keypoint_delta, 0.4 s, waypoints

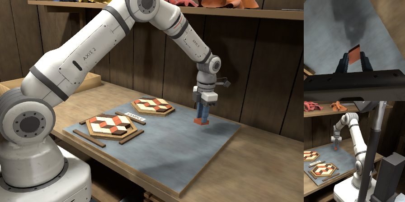R 220 411 861, 1 100 0, 31 0 -95, 29. Base. Camera 495, 2 37 93, 100 -4 0

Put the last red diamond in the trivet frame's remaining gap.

R414500494501499467498499532
